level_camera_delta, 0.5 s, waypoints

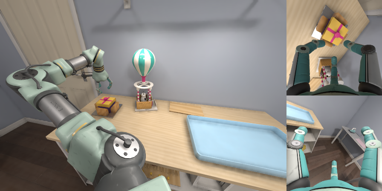R 449 216 -382, 78 12 61, 62 -2 -79, 142, tips 0 -82 147, 71 41 147, -71 41 147. L -285 281 618, -15 94 32, -77 -31 56, 56, tips 0 36 146, 31 -18 147, -31 -18 147. Base. Head 70 29. Camera 516, 0 48 88, 100 0 0

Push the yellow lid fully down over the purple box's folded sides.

done
